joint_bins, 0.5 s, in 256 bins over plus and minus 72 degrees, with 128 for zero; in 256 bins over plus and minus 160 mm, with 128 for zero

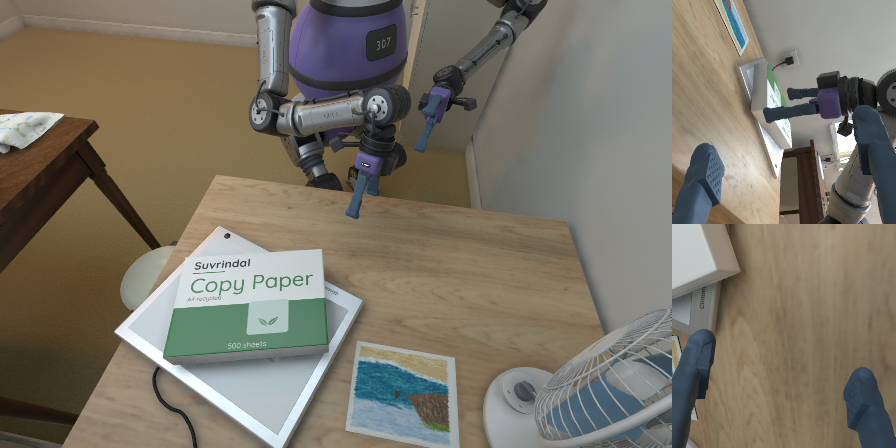R joints 38 28 -23 93 21 -115 -11, 546 -360 766, 14 -28 -95, -42 85 -31, 100. L joints 72 21 -109 101 130 29 33, 478 -117 808, 47 -88 -10, 5 -9 99, 100. Torso joints 116. Camera 891 -687 1298, -49 36 -80, 58 82 1

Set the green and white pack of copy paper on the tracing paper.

done
